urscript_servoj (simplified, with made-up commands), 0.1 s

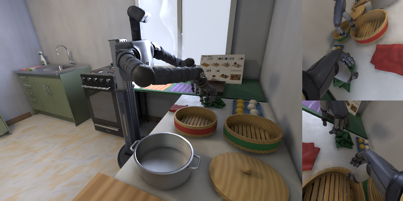R joints 82 49 -94 105 83 -44 -1, 528 -120 121, 0 0 -100, 54 84 0, 30, tips 15 24 124, 21 69 125, 4 70 126, -12 70 122, -28 72 109. L joints 49 41 -62 123 49 -70 24, 447 59 112, 0 0 -100, -67 74 0, 29, tips 15 -25 124, 21 -69 125, 4 -69 125, -13 -70 122, -28 -72 109. Torso joints 682. Base. Camera 579 -1026 521, -38 84 -39, 92 38 -8
right: servoj([1.4226, 0.8562, -1.6422, 1.8280, 1.4457, -0.7719, -0.0245])
right: rq_move(176)
right: set_thumb([0.015, 0.024, 0.124])
right: set_index([0.021, 0.069, 0.125])
right: set_middle([0.004, 0.070, 0.126])
right: set_ring([-0.012, 0.070, 0.122])
right: set_little([-0.028, 0.072, 0.109])
left: servoj([0.8593, 0.7161, -1.0843, 2.1503, 0.8602, -1.2263, 0.4259])
left: rq_move(177)
left: set_thumb([0.015, -0.025, 0.124])
left: set_index([0.021, -0.069, 0.125])
left: set_middle([0.004, -0.069, 0.125])
left: set_ring([-0.013, -0.070, 0.122])
left: set_little([-0.028, -0.072, 0.109])
set_torso([0.682])
set_base([0.000, 0.000, 0.0000])

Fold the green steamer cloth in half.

right: servoj([1.4258, 0.8637, -1.6425, 1.8450, 1.4352, -0.7726, -0.0114])
right: rq_move(175)
left: servoj([0.8580, 0.7195, -1.0839, 2.1648, 0.8542, -1.2314, 0.4344])
set_base([0.037, 0.000, 0.0002])
